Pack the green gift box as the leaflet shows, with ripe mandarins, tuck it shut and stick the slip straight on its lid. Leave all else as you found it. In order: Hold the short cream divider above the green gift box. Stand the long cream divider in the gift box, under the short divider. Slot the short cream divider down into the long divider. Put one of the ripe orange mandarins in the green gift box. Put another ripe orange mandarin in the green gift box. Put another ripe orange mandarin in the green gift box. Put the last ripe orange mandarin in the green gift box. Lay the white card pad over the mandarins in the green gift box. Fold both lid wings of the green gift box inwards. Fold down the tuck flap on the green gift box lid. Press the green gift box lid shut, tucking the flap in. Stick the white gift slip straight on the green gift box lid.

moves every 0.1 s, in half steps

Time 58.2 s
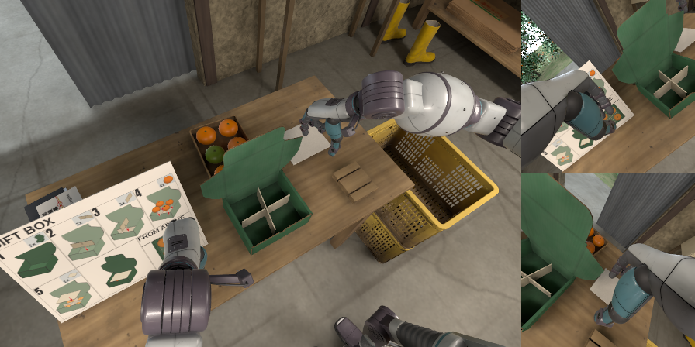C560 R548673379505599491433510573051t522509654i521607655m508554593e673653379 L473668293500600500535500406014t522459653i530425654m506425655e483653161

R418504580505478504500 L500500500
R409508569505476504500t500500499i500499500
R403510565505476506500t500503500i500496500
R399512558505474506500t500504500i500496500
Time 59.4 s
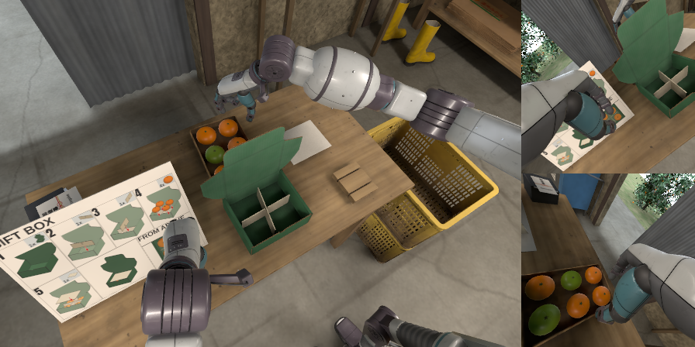C560 R488684408503600500406503533046t521513653i522604655m508554593e624648379 L473668293500600500535500406014t522459653i530425654m506425655e483653161

R391542520506478504500
R394544516506480504500
R402552514505480502500
R421554509505482502500
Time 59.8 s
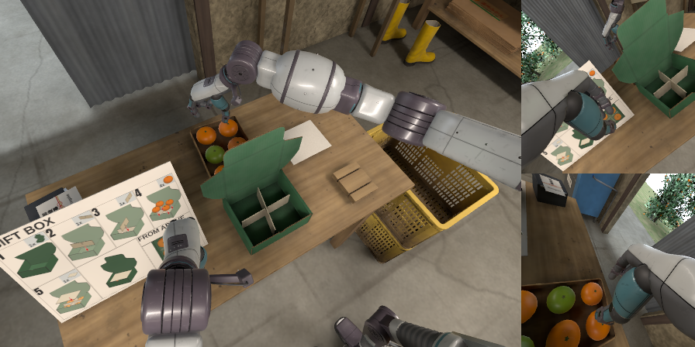C560 R468694412502600503402502520047t522512653i521604655m508554593e602644372 L473668293500600500535500406014t522459653i530425654m506425655e483653161

R446550505505486502500
R474534502504492503500
hold
hold
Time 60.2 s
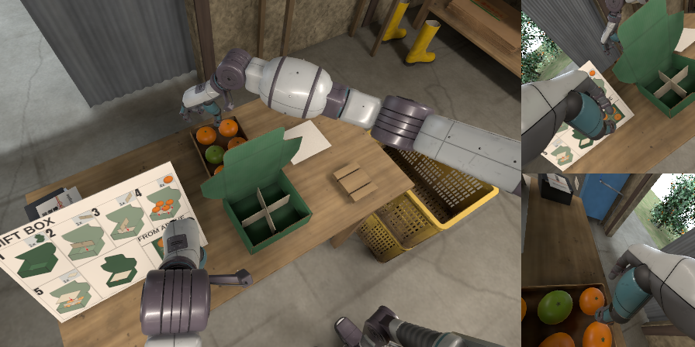C560 R463699412501600504401501515047t522512653i521604655m508554593e594643368 L473668293500600500535500406014t522459653i530425654m506425655e483653161

R500500500
hold
hold
hold
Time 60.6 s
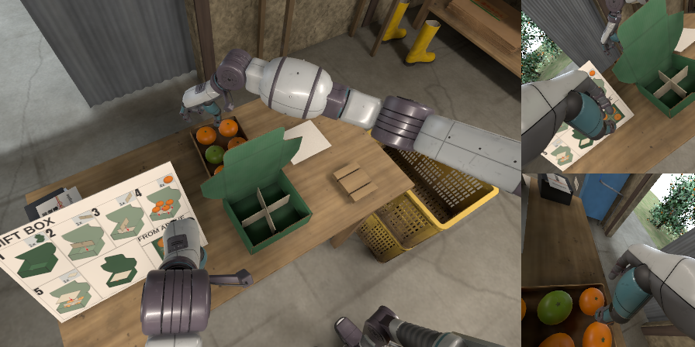C560 R462699412501600505401500515047t522512653i521604655m508554593e594643368 L473668293500600500535500406014t522459653i530425654m506425655e484653161

R504520498
R507540496
R508558494
R503554496
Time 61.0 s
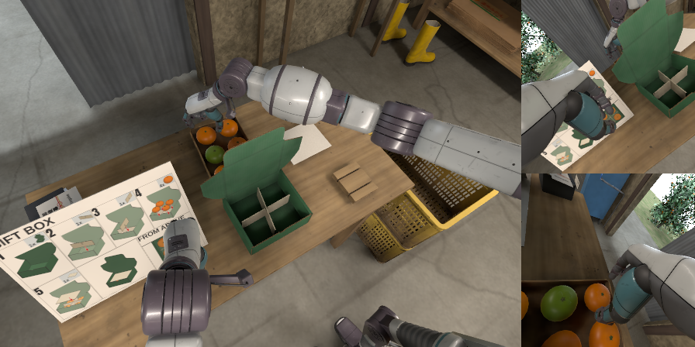C560 R464707412501600505401500515047t522512653i521604655m508554593e594646366 L473668293500600500535500406014t522459653i530425654m506425655e484653161

R501552497
R502546499
R508532498
R514520497
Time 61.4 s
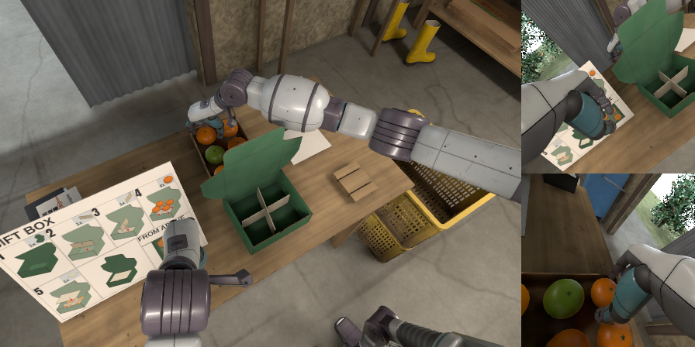C560 R464715411501600505401500515047t522512653i521604655m508554593e593649364 L473668293500600500535500406014t522459653i530425654m506425655e484653161

R513516498
R506516499
R500510500i500499500
hold
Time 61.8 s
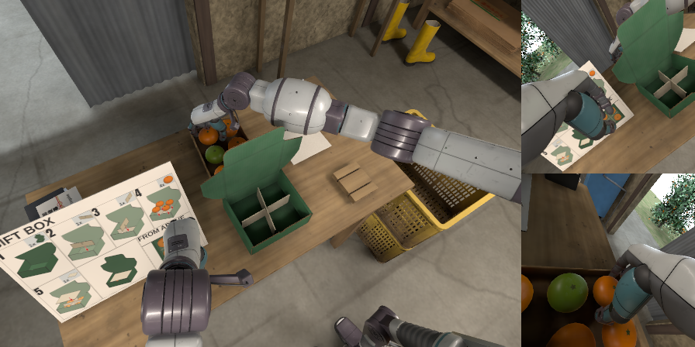C560 R466718411501600505401500515048t522512653i521605655m508554593e595650364 L473668293500600500535500406014t522459653i530425654m506425655e484653161

hold
Rt500501500i500499500
Rt500505500i500495500
Rt500508500i500492500
Rt500511500i500501500
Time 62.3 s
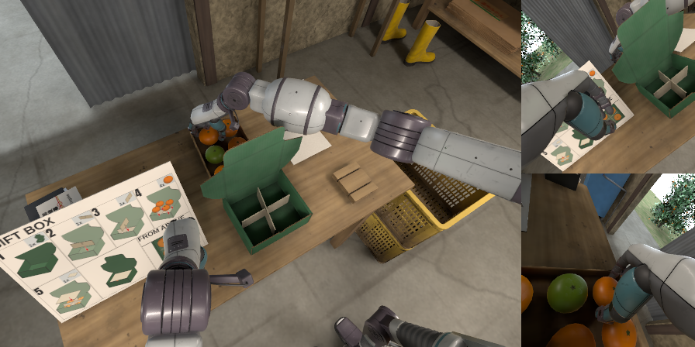C560 R466718411501600505401500515042t522515654i521601655m508554593e595650364 L473668293500600500535500406014t522459653i530425654m506425655e484653161

Rt500500499i500499500
Rt500501500i500494500m500500498
Rt500503499i501488499m500499496
Rt500506499i501491499
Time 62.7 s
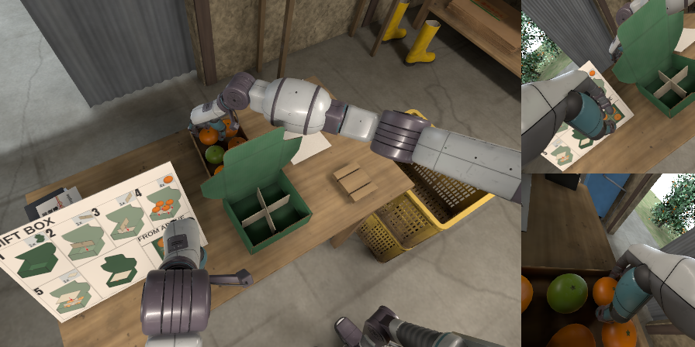C560 R466718411501600505401500515041t521515653i521599655m508554591e595650364 L473668293500600500535500406014t522459653i530425654m506425655e484653161

Rt501510499i501492499m500500496
Rm500500496
Rm500500496
Rm500500496
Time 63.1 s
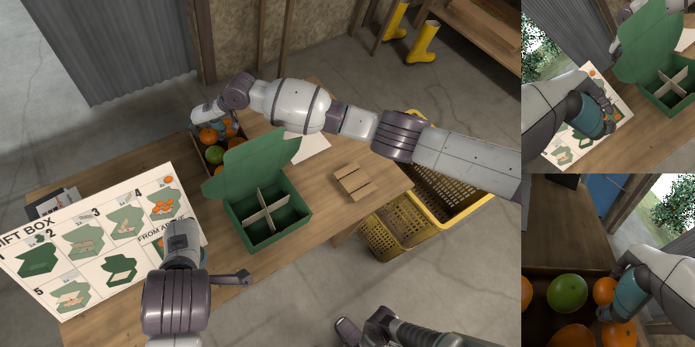C560 R466718411501600505401500515039t522516653i522598654m508554586e595650364 L473668293500600500535500406014t522459653i530425654m506425655e484653161

hold
Ri501492500m501500496
R500488500e505492511
R500464500m500501497
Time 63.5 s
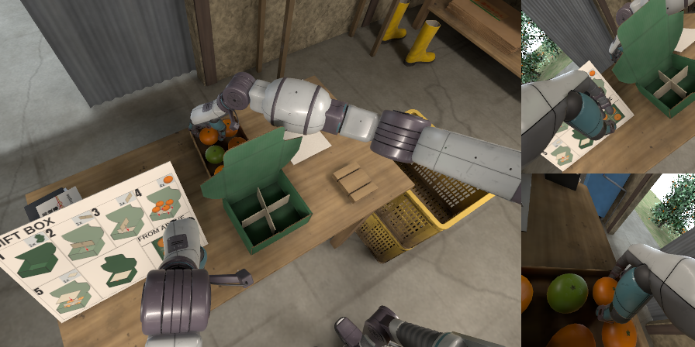C560 R466717411501600505401500515039t522517653i522598655m509554581e595650364 L473668293500600500535500406014t522459653i530425654m506425655e483653161

R501440502
R502426499
R502418490497498499500
R498408474
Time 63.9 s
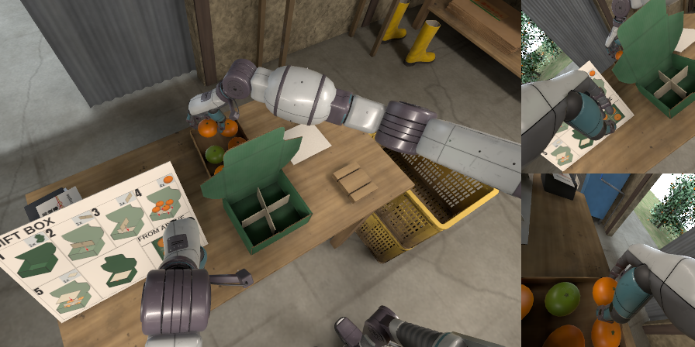C560 R466704411501600505401500515040t522517653i522598655m509555579e598647368 L473668293500600500535500406014t522459653i530425654m506425655e483653161

R496402457496498497500
R497404441
R496406430e508478516
R497410423499500498500
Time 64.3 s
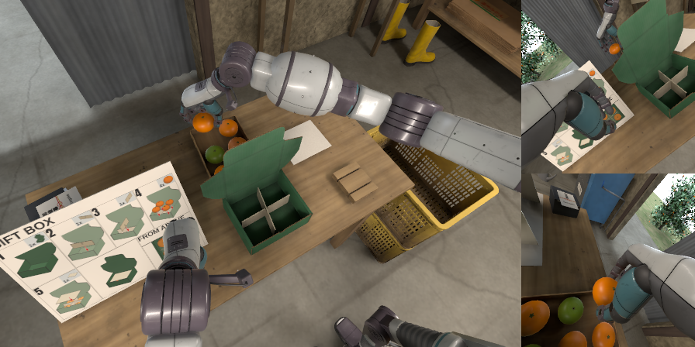C560 R465685400502600503401501514040t522517653i522598655m509555579e600643372 L473668293500600500535500406014t522459653i530425654m506425655e483653161

R497414419
R498420413499502498500
R498424409501502497500
R501426405
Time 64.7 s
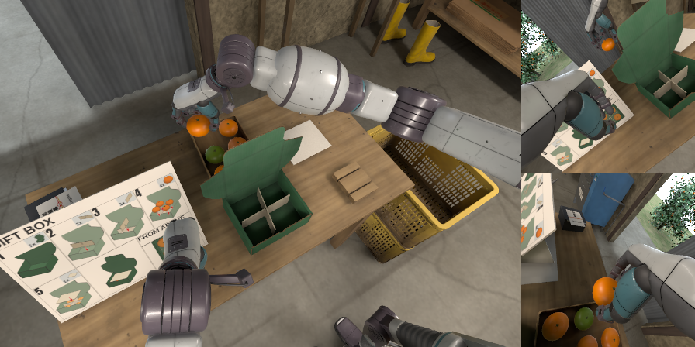C560 R465668383502600504401502515040t522517653i522598655m509555579e600640373 L473668293500600500535500406014t522459653i530425654m506425655e484653161

R504434402502502499500
R508440397502502499500
R513450394504502498500e485490497
R519458392504502498500e487492496
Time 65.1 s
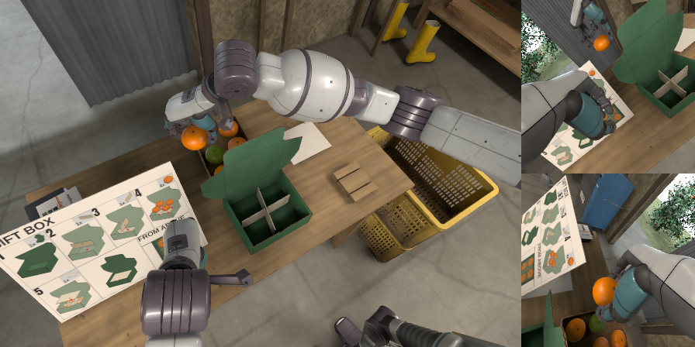C560 R467656363502600506401501516040t522517653i522598655m509555579e598639373 L473668293500600500535500406014t522459653i530425654m506425655e484653161

R530474392505504497500
R542490393506504499500
R556514404506504499500
R569538420504504500500
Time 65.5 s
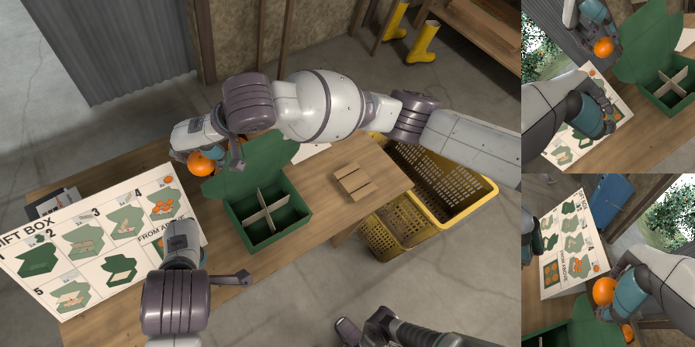C560 R474654342503599511402501519040t522517653i522598655m509555579e598642371 L473668293500600500535500406014t522459653i530425654m506425655e484653161

R576560443504504498500
R579578466504502498500e564550506
R575586489504502498500e574546509
R573594506e582546507
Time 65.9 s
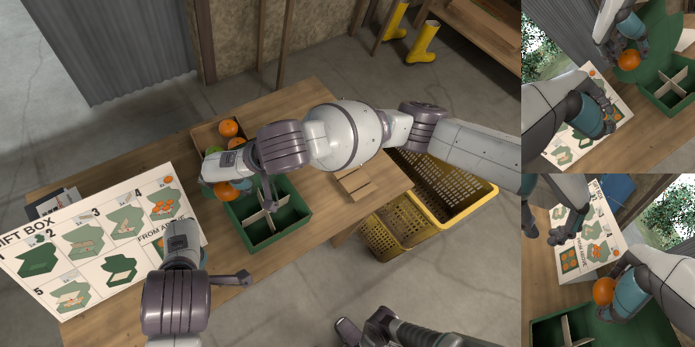C560 R490668334503599514402500521040t522517653i522598655m509555579e611652372 L473668293500600500535500406014t522459653i530425654m506425655e484653161

R563594517502502499500e582544503
R553598525e579540500
R538590526502502499500e563532497
R520572521e543524496
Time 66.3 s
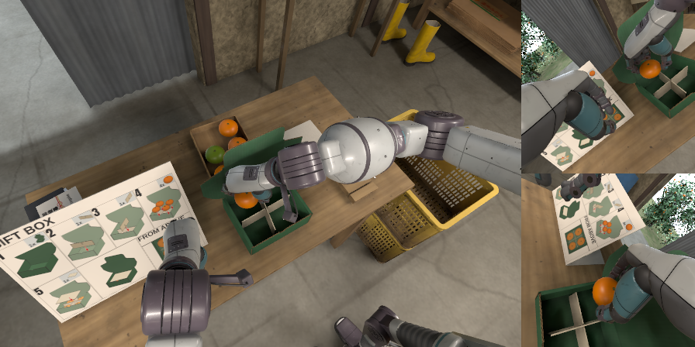C560 R501687339503599515403500522040t522517653i522598655m509555579e626660372 L473668293500600500535500406014t522459653i530425654m506425655e483653161

R506546512e522514495
R501524506
hold
hold
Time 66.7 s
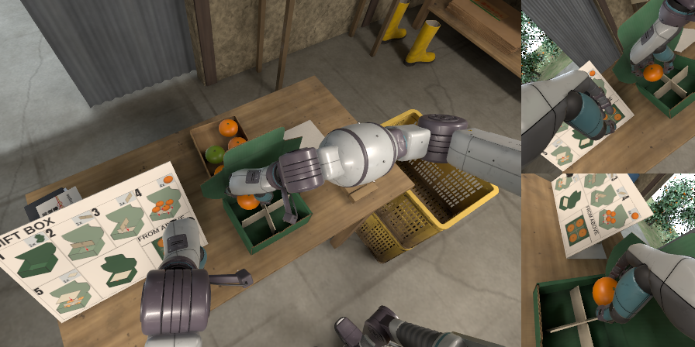C560 R501693340503599515403500523040t522517653i522598655m509555579e629662372 L473668293500600500535500406014t522459653i530425654m506425655e483653161

hold
R498508505501500506500
R497518511501500515500
R497528515500500522500
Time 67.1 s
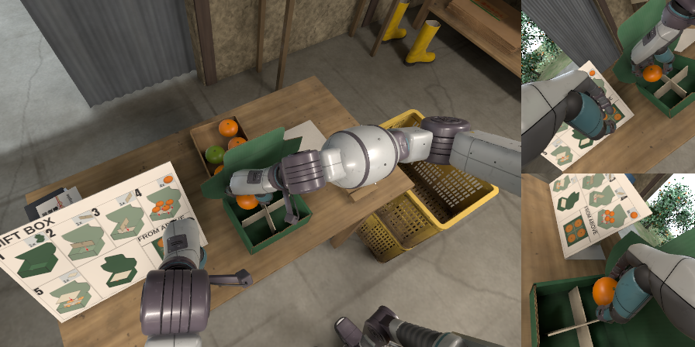C560 R501695342497599515403494522040t522517653i522598655m509555579e632663371 L473668293500600500535500406014t522459653i530425654m506425655e483653161

R495530516499498525500
R497534513501498520500
R498538505
R498538501
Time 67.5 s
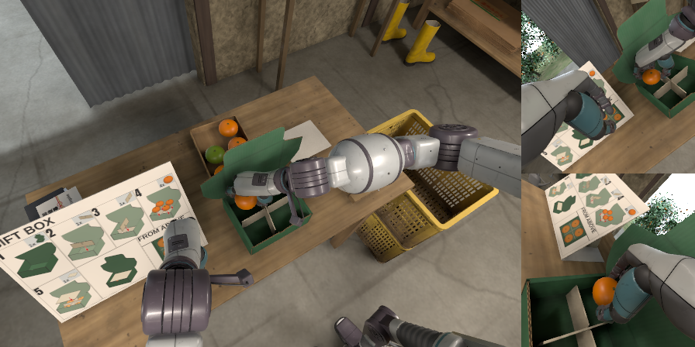C560 R500702344487598516404484522040t522517653i522598655m509555579e640668369 L473668293500600500535500406014t522459653i530425654m506425655e483653161

R498540501
R500538500
R502538499t500507500i500494500m500501499e508510494
R502524499t500502500i500498500m500501500e505504497
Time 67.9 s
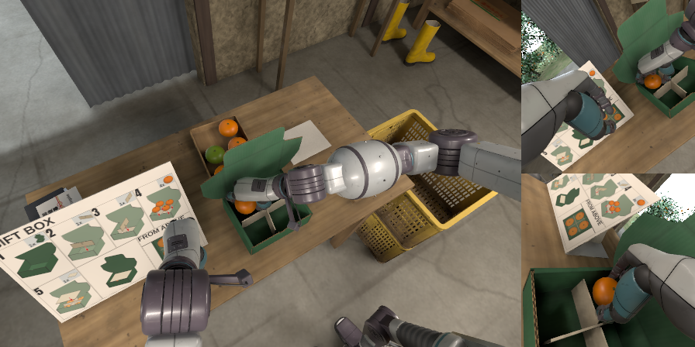C560 R499710344487598516404484521040t522517653i521598655m509556579e641671367 L473668293500600500535500406014t522459653i530425654m506425655e483653161

Rt500499500i501500500m500499500
Ri500501500m500499501
Rt500499500
R500500500i500502500m500500502
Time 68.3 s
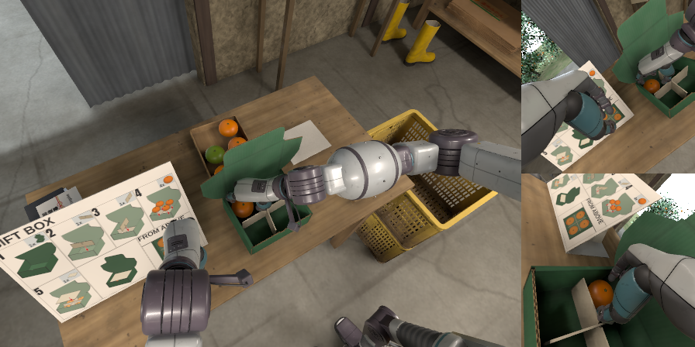C560 R499710344487598516404483521042t522515653i522599655m509555580e642671367 L473668293500600500535500406014t522459653i530425654m506425655e483653161

R500496500i500502500m500499507
R500478500m500500507
R501458497m500500507
R504438491m500500506
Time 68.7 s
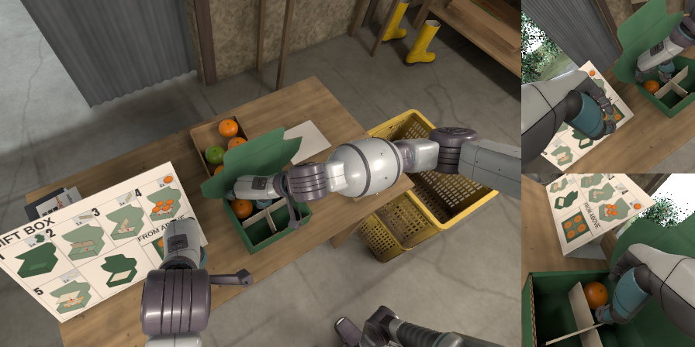C560 R499705343486598516404483522043t522515653i522601655m509554588e641670367 L473668293500600500535500406014t522459653i530425654m506425655e483653161

R509430482m500500505
R510424479501498497500e483474520
R505416479502496495500t500498500i500502500e471464526
R494402480504492491500t500497500i500503500m500500501e450450530
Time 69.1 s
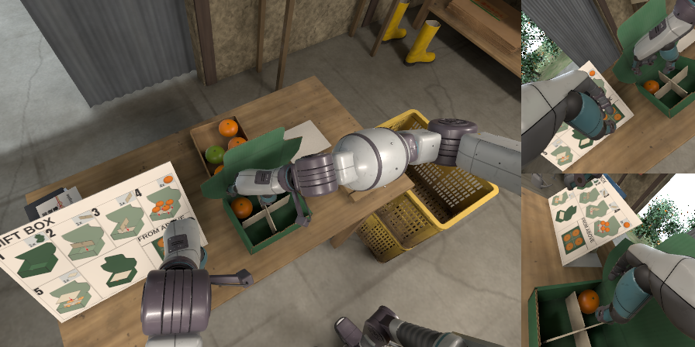C560 R501689339488598516403485520044t522514653i522602655m509554592e638665371 L473668293500600500535500406014t522459653i530425654m506425655e483653161

R486390480505488488500
R477382489506486486500
R473382496506488486500
R469384509504488487500e425420525
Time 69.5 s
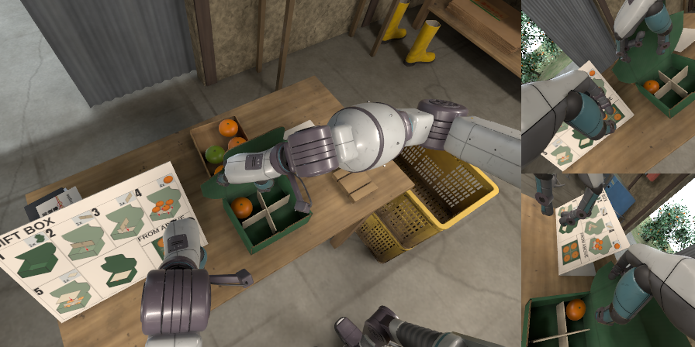C560 R497666338495598520401493511047t522512653i522604655m509554593e624653376 L473668293500600500535500406014t522459653i530425654m506425655e483653161

R468386521505490488500e432416526
R466392544505490488500
R467406559503490489500
R469426583503490492500
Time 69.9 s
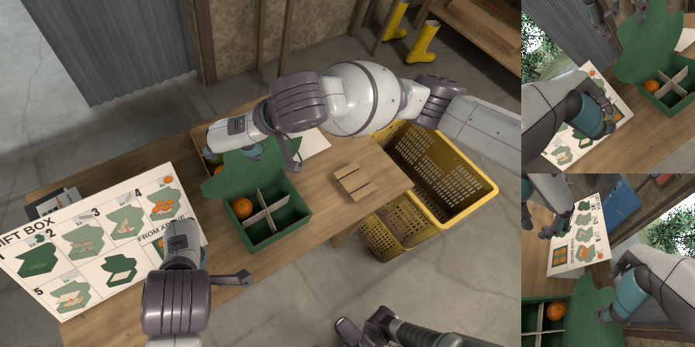C560 R491646347501597523400500503047t522512653i522604655m509554593e612637381 L473668293500600500535500406014t522459653i530425654m506425655e483653161

R472452600504492494500
R477486613504494495500
R480508614503496496500
R486534613
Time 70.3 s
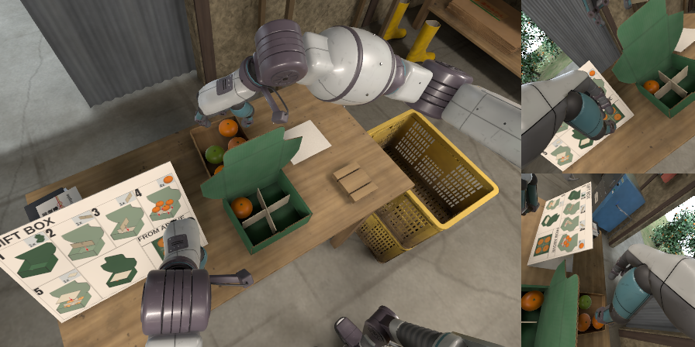C560 R486643369504597525400504499047t522512653i522604655m509554593e613630384 L473668293500600500535500406014t522459653i530425654m506425655e483653161

R488548609503498501500
R492562603503498501500e528510506
R491570597
R494576593
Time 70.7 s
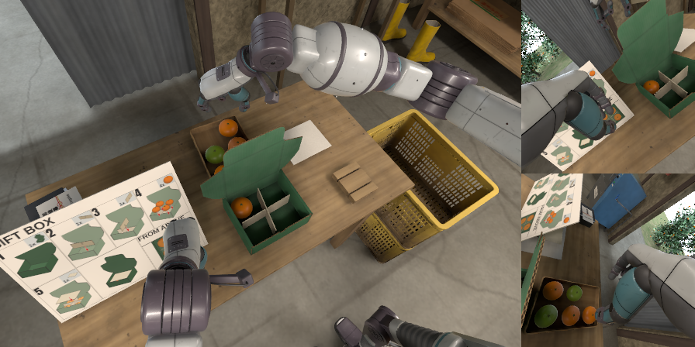C560 R484655389504597525400504498047t522512653i522604655m509554593e617631385 L473668293500600500535500406014t522459653i530425654m506425655e483653161

R494584589
R495588583502500504500
R494592580
R495596574502500504500
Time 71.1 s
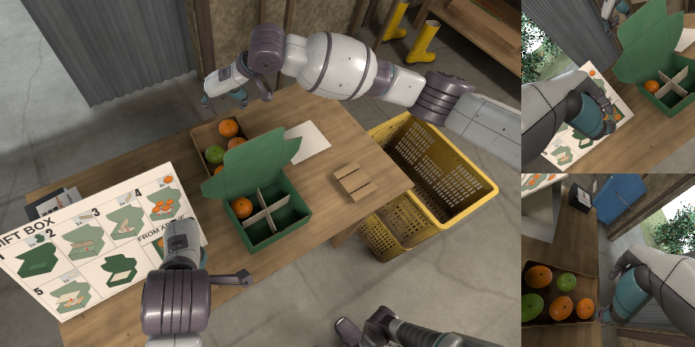C560 R483673406503597526400503498047t522512653i522604655m509554593e619637383 L473668293500600500535500406014t522459653i530425654m506425655e483653161

R495598570502502504500
R494602564e497528486
R494600555500502504500e492526484
R495586539500502504500
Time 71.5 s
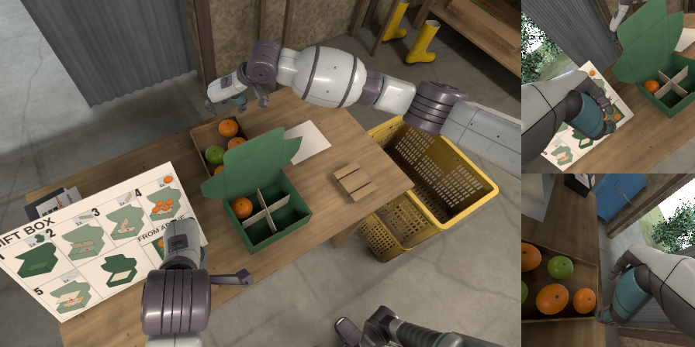C560 R482692418502597525400502500047t522512653i522604655m509554593e617642380 L473668293500600500535500406014t522459653i530425654m506425655e483653161

R498566523
R500538509
R500516500501500502500
hold
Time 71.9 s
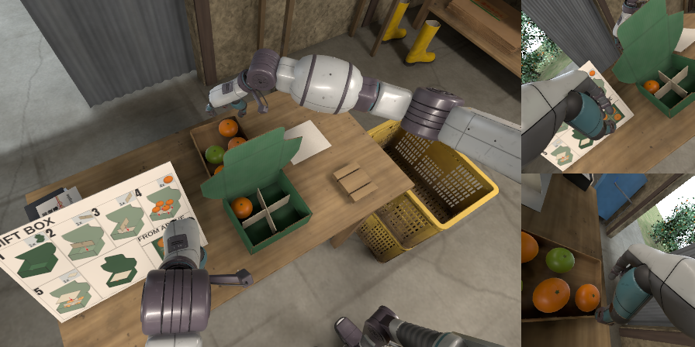C560 R482699421500597525400500500047t522512653i522604655m509554593e616645378 L473668293500600500535500406014t522459653i530425654m506425655e484653161

hold
R500502500
hold
R498504501
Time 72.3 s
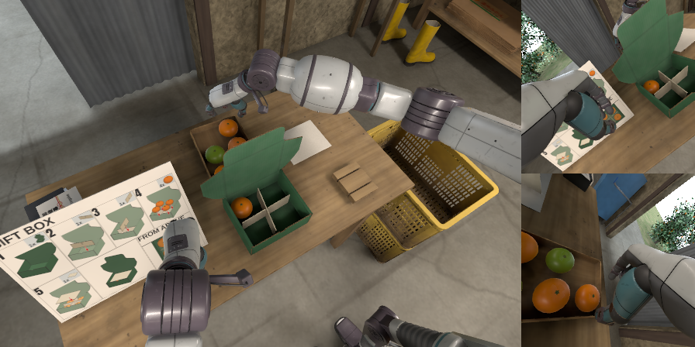C560 R482699421500597526400500500047t522512653i522604655m509554593e616645378 L473668293500600500535500406014t522459653i530425654m506425655e484653161

R497520499
R495540496
R495554496
R496556497
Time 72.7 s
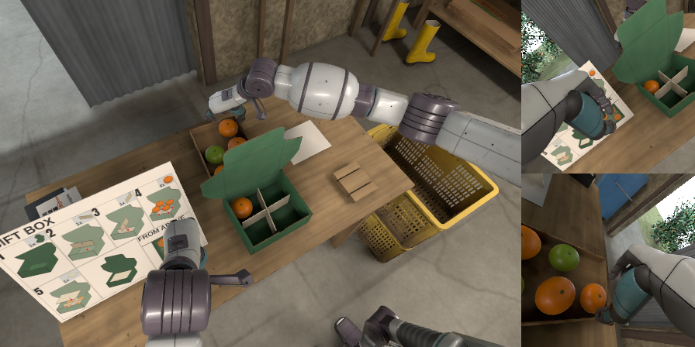C560 R481707420500597526400500500047t522512653i522604655m509554593e615648376 L473668293500600500535500406014t522459653i530425654m506425655e484653161

R498552501
R497546499
R490532498
R484522499
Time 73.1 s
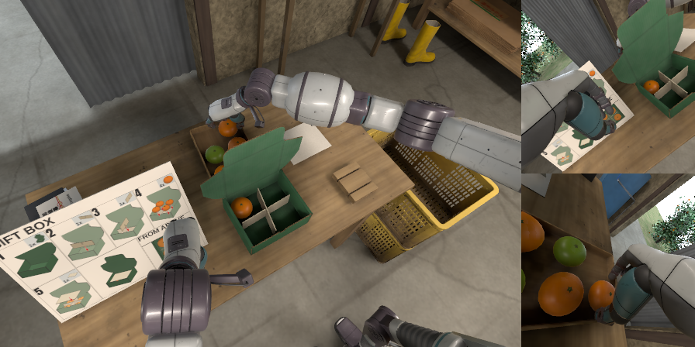C560 R480715420500597525400500500047t522511653i522604655m509554593e613651373 L473668293500600500535500406014t522459653i530425654m506425655e483653161

R487516500
R494514501
R499510498
R500504500
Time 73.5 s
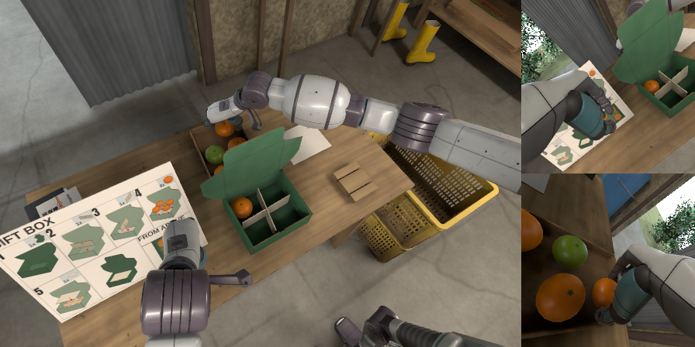C560 R478717420500597526400500500047t522511653i522604655m509554593e610651372 L473668293500600500535500406014t522459653i530425654m506425655e483653161

hold
Rt500503500i500499500
Rt500506500i500496500
Rt500509500i500493500
Rt500499500i500490500
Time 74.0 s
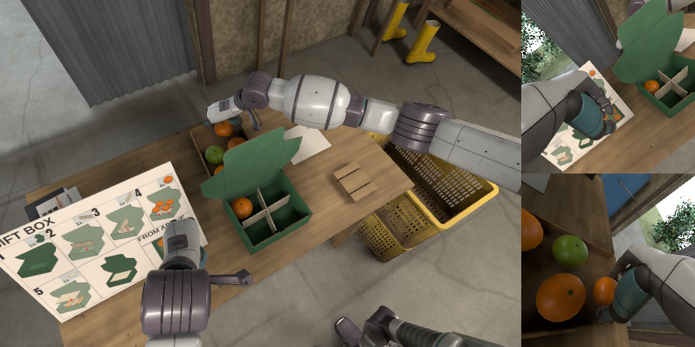C560 R478717420500597526400500500041t521516653i522600655m509554593e610651372 L473668293500600500535500406014t522459653i530425654m506425655e484653161

Rt500501500i500499500
Rt500505500i500497500m500500498
Rt501511499i501496499m500499496
Ri501494499
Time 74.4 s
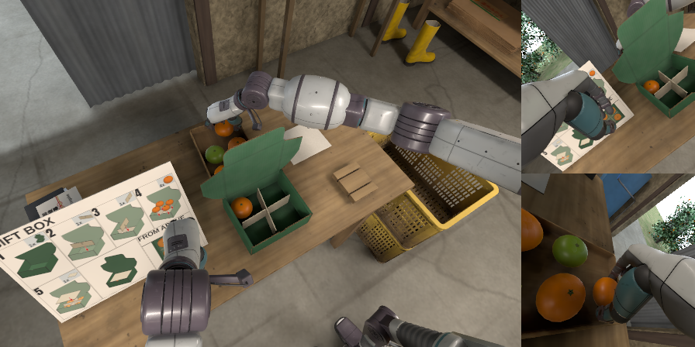C560 R478717420500597526400500500040t521516653i521599655m509554591e610651372 L473668293500600500535500406014t522459653i530425654m506425655e484653161

Rt500509499i501492499m500500496
Ri501491500m500500496
Rm500500496
Rm500500496
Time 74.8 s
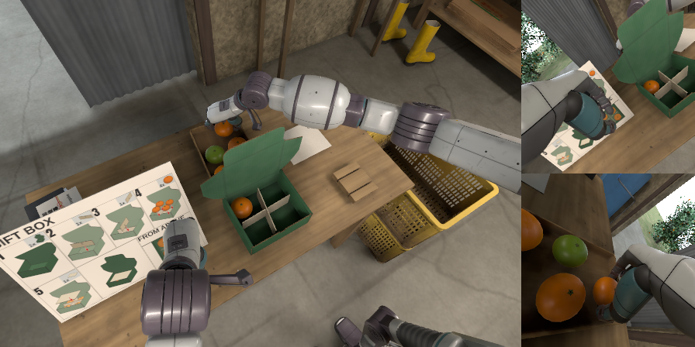C560 R478717420500597526400500500038t521517653i522599655m509553586e610651372 L473668293500600500535500406014t522459653i530425654m506425655e484653161

hold
Ri500492499m500500496
R500488500
R500466500
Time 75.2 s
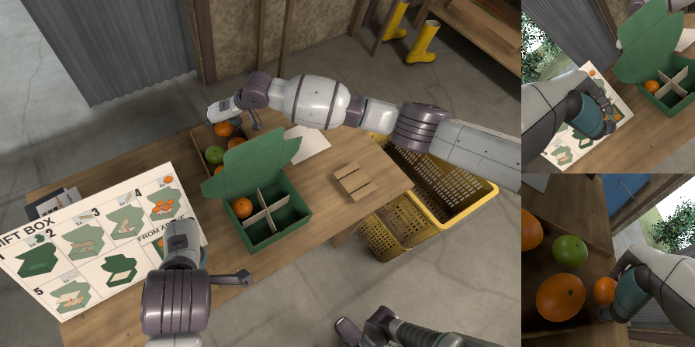C560 R478717420500597526400500500038t521517653i521598655m509554581e611651372 L473668293500600500535500406014t522459653i530425654m506425655e484653161

R500442500m500501498e510476520
R500428500
R513420495501502502500
R534416487t501509500m500501499
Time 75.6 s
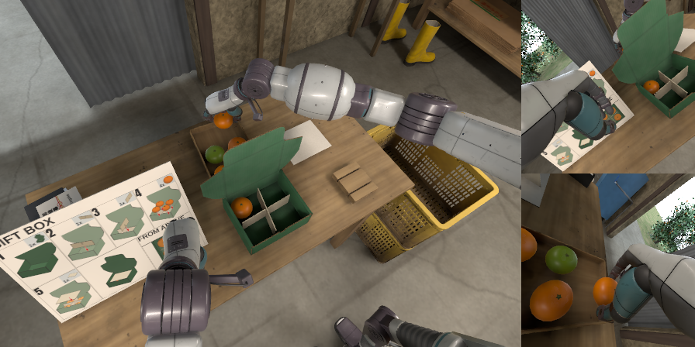C560 R479704420500597526400500500039t521517653i521598655m509555579e614647376 L473668293500600500535500406014t522459653i530425654m506425655e484653161

R558418477499504503500
R573420472499504503500
R582424467499504503500
R585428463e593486529
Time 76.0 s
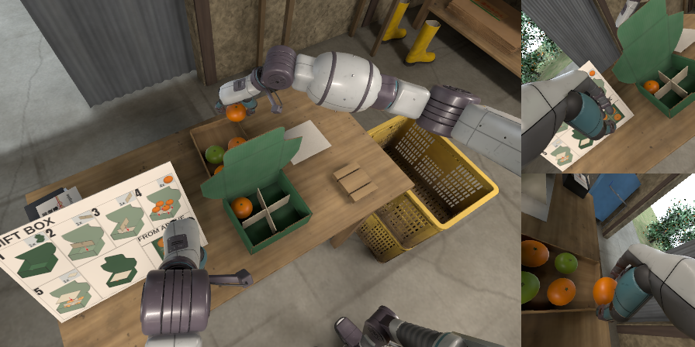C560 R492688415498596527400497503039t522517653i521598655m509555578e630646382 L473668293500600500535500406014t522459653i530425654m506425655e484653161

R585432459498504501500e591484525
R585436456498504501500e588484518
R585438452500504500500e583486514
R587438451e581482510
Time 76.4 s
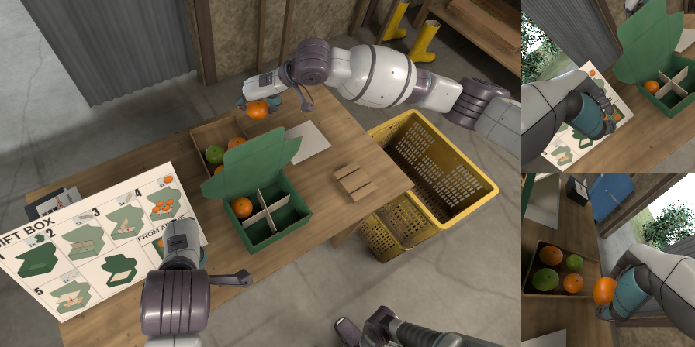C560 R509675406497596527400495505039t522517653i521598655m509555578e648643386 L473668293500600500535500406014t522459653i530425654m506425655e483653161

R586446445497504499500e579484509
R585446443497504499500
R583454435497506499500
R581456430499506498500
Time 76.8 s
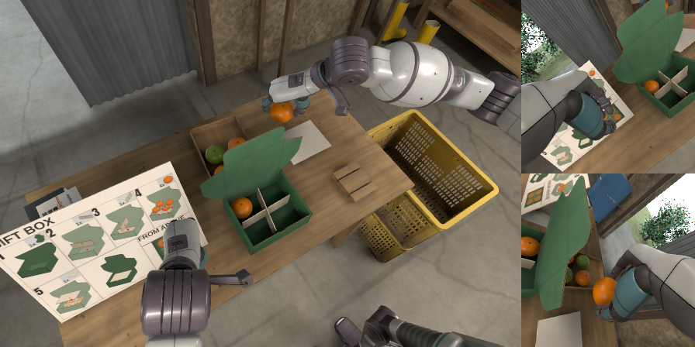C560 R526664395497596527400495508039t522517653i521598655m509555578e664640387 L473668293500600500535500406014t522459653i530425654m506425655e484653161

R576466421499506498500
R568476414498506496500
R551498402498506496500t499508499
R526518397498508496500e494518492
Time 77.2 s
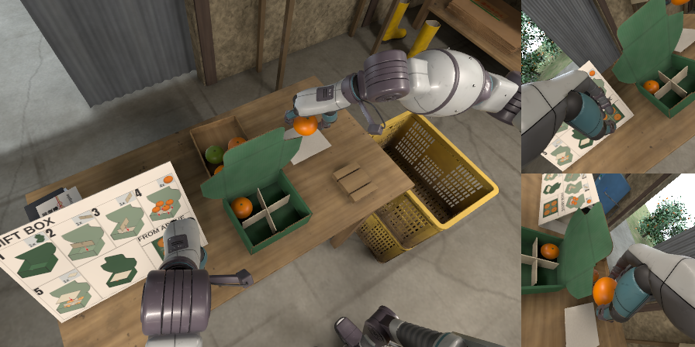C560 R540659378499596527401495512039t521517653i521598655m509555578e673639386 L473668293500600500535500406014t522459653i530425654m506425655e483653161

R498544400498508496500
R471560413498506496500
R454574427497506495500
R442580440
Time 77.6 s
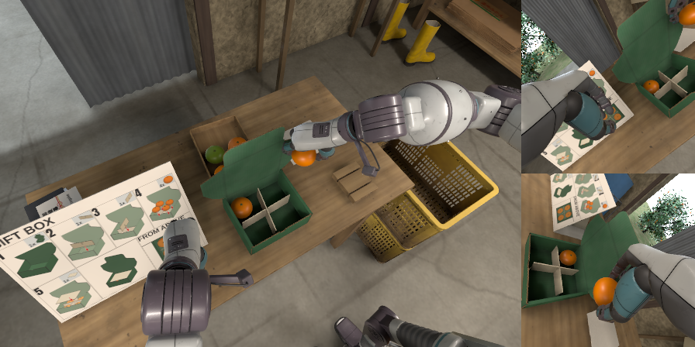C560 R536671360502597526401498517039t521517653i521598655m509555578e664649383 L473668293500600500535500406014t522459653i530425654m506425655e484653161

R436582454499504498500
R437584465501504497500
R446576478501504497500e449540475
R460564491e469526482
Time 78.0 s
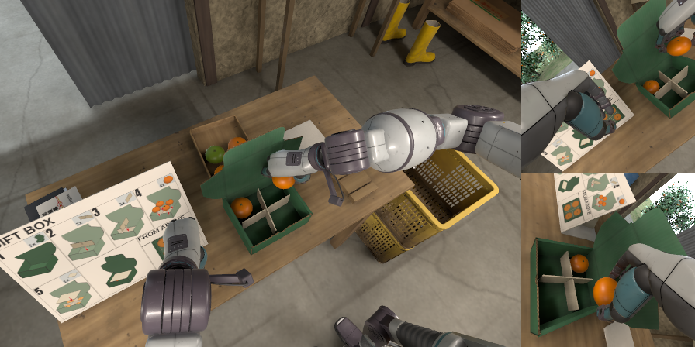C560 R524687352506597526402500520039t521517653i521598655m509555578e651659377 L473668293500600500535500406014t522459653i530425654m506425655e483653161

R476544501500502500500e487516488
Re497508495
hold
hold
